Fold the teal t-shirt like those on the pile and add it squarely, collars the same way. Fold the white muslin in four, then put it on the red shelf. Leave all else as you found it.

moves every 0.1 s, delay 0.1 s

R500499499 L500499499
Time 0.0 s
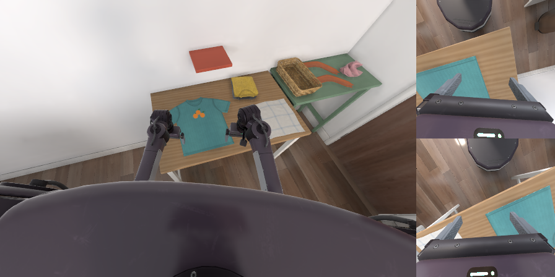C562 R537667333500600500401500510110e551623244 L451680339500600500401500510110e444624248

B502498502
B509492507
B518484513
B527476519
B534470524
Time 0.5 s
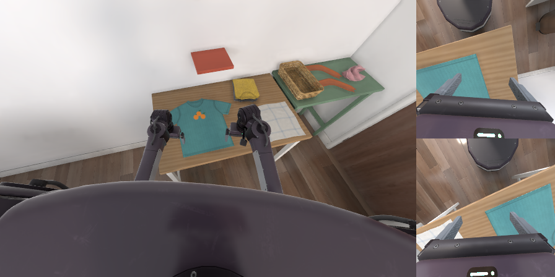C562 R538666334500600500401500510110e551623244 L452680340500600500401500510110e445624249

B541465528
B545462531
B547460533
B548459534
B547460534
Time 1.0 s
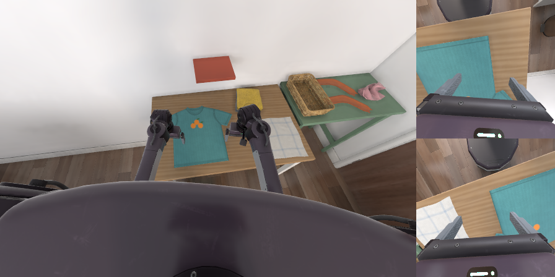C562 R537667333500600500401500510110e548622241 L451680339500600500401500510110e441624247

B544462532
B540466528
B534471524
B527477519
B519483514
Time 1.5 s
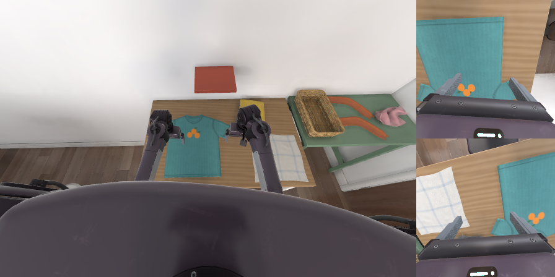C562 R536667332500600500401500510110e548622241 L451680338500600500401500510110e441623246

B509491507
hold
hold
hold
hold
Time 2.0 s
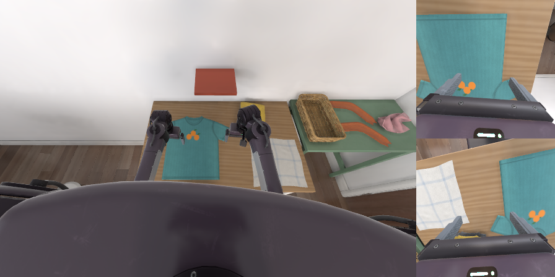C562 R537666332500600500401500510110e551623244 L451680338500600500401500510110e444624248

hold
hold
hold
R500499497
hold
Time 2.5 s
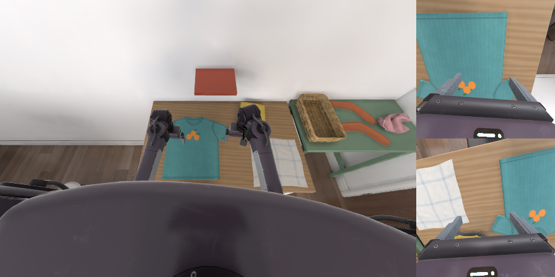C562 R537667332500600500401500510110e550622244 L451680339500600500401500510110e444624248

hold
R500501500
R501504500e500504503 Le500504503
R501506499e500507502 Le500507502
R500504498e499506502
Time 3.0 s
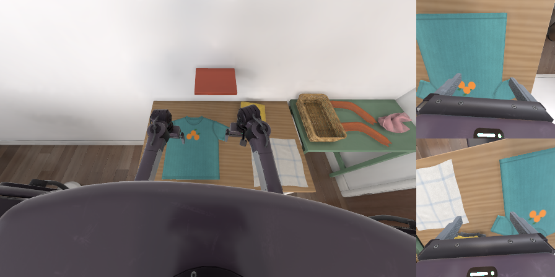C562 R537667333500600500401500510110e551622244 L451679339500600500401500510110e444623248

R500501498
hold
hold
R496499496501500500496 L505498504502500500496
R491499492502499500490 L510496509504499500490
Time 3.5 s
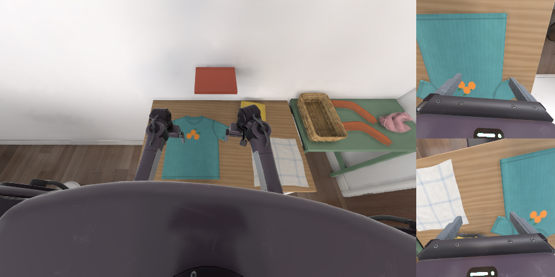C562 R537667332500600500401500510110e550623244 L451677339500600500401500510110e444624248

R486499488503499500500 L515494513507499500500
R483498485505499500482 L519493517509499499484
R480498483505499500500 L522492520510499499500
R479498482505498500485 L523491522510498500492
R479498483505498500500 L523491523510498500500
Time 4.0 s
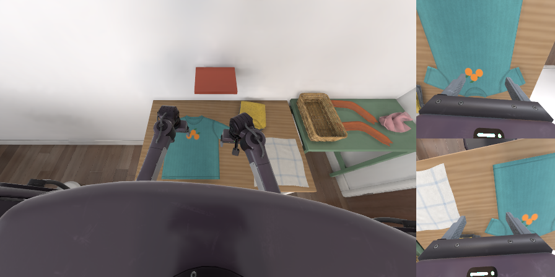C562 R527666325500600508400500508086e553624236 L461674349501599515400499508085e444623251

R478498483505498500492 L523491523511499499492
R478499482505499500500 L524491522511499499500
R479498482506499500492 L524491522510498499493
R478498482506498500500 L523491522510498499500
R478498482505498500492 L523491522511499499492
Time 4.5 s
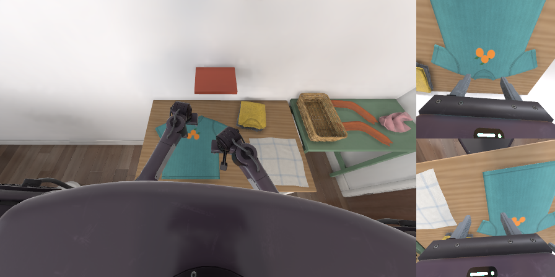C562 R515665316501598518400500505068e563623231 L474670362501594534400499504068e443622257

R478498483505498500500 L524492522511499500500
R478497483505498500494 L523492522511498500493
R479498483505499500500 L521491521510499499500
R481498484504499500496 L520492518509499499496
R485498487503499500500 L516493514507499499500
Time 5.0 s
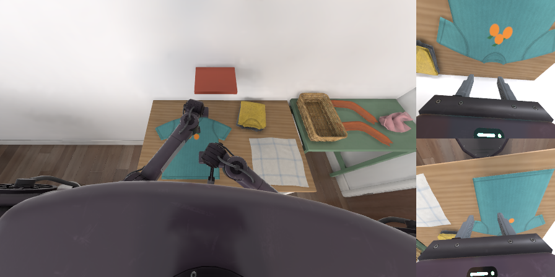C562 R503664307501596528400500502050e574621236 L487665375500586552400500502050e444620266

R489499491503499500500 L511495510505500500500
R494500495 L506497504503500500500
hold
hold
R500499498 L500499499
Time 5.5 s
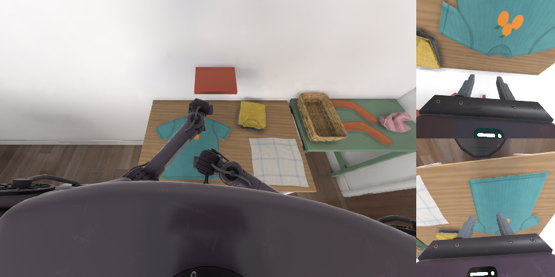C562 R499664304501595531400500501050e577620241 L491664378500582557400500501049e446619269

hold
R500503499e498505498 L500503499e504504500
R500510499e497511498 L500509499e504510500
R500516499e498517498 L500515499e502516501
R500520499e499520499 L499520499e501519501
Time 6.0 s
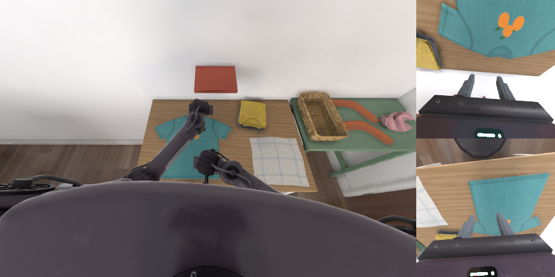C562 R499664304500595531400500501050e577619241 L491664379500582557400500501049e447618269

R500525499e500520500 L499525499e502520500
R500523499e500520500 L500523499e502519501
R500519499e499520499 L500519499e501519501
R499518499e499520499 L500518499e501519501
R499519499e499520499 L499518499e501519501
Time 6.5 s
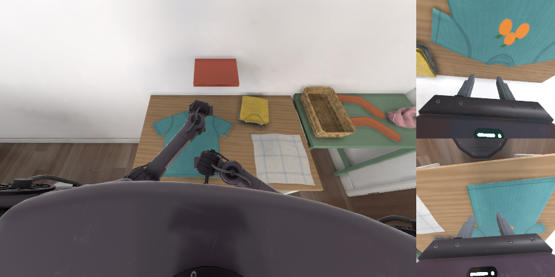C562 R499666303500595531400500501050e577619241 L491666378500582557400500501049e447618269

R500519499e499520499 L500518499e501519501
R500518500e499520499 L500518499e501519501
R500519499e499520499 L500519499e501519501
R500519499e499520499 L500519499e501519501
R500519499e499520499 L500518499e501519501
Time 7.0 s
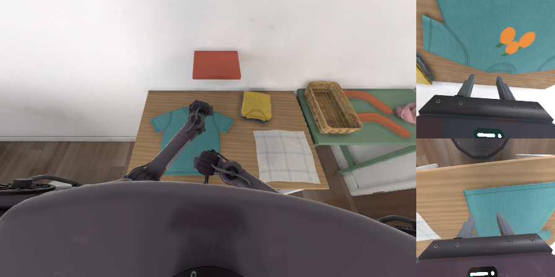C562 R499666303500595531400500501050e577619241 L491666379500582557400500501049e447618269

R499518499e498520499 L500518499e501519501
R499515499e498520498 L500515499e500519502
R500510499e498518498 L499510499e500517502
Re498509498
L500499499
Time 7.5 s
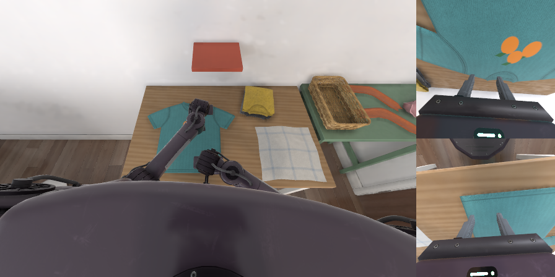C562 R499664303500595531400500501050e577619241 L491664378500582557400500501049e447618269

hold
R500501499
hold
L500500500
R499502498 L501502502
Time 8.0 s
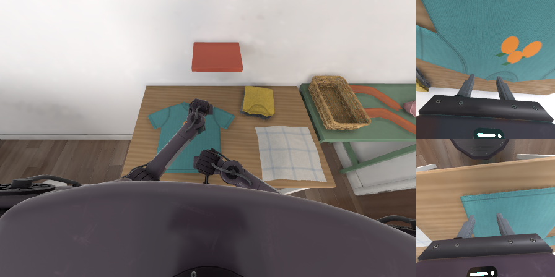C562 R499664304500595531400500501050e577620241 L491664379500582557400500501049e447619269

R498504497 L503503506
R497507497 L505505511
R497509496 L506508514
R496510496500499500500 L507509515
R496510496 L507508515
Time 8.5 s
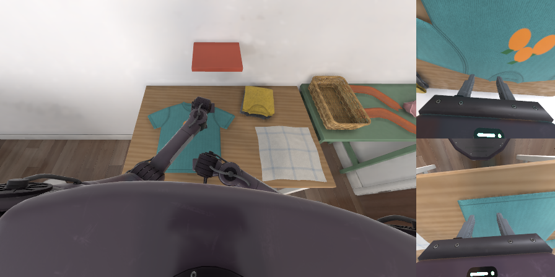C562 R498668302501595531400500501050e577620242 L493667384500582557400500501049e450617273

R495510495 L507508515
R496509495 L506507514
R497507496 L505505511
R498504497 L503503507
L502501502
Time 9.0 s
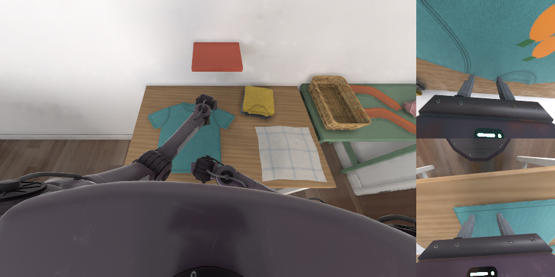C562 R496673300500595531400500500050e577619244 L497672392500582557400500501049e456612281

R499500499
hold
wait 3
R500500498
L499499498
R499499499
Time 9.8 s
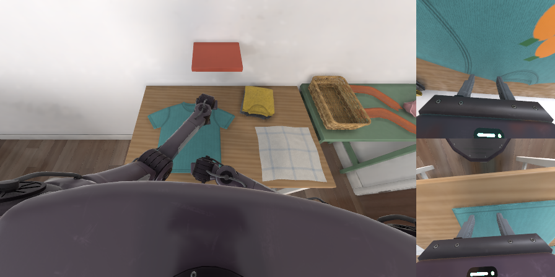C562 R496673300500595531400500500050e577619245 L497672393500582557400500501049e457611282

R499499499
hold
hold
R500503499 L499502499
R500508499 L499507499
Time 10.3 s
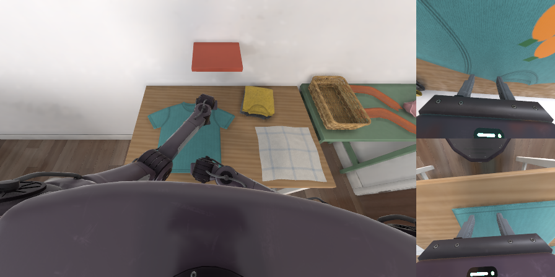C562 R496673300500595531400500500050e577619245 L497672393500582557400500501049e457612281

R500509499 L499508499
R500505500 L499505499
R500503499
R499503499
R500503499 L500500499
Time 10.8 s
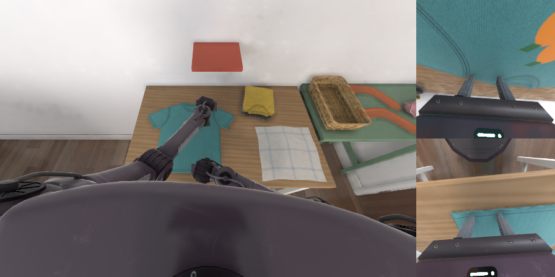C562 R496676300500595531400500500050e577619246 L497675393500582557400500501049e457611282

R500504499
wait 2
L499500499
hold
R500503499 L499501499
hold
R500502499 L500501499
hold
R500503499500500500490 L499502499500500500490
R500503499500500500490 L499502499500500500490
R500503499499500500490 L499502499500500500490
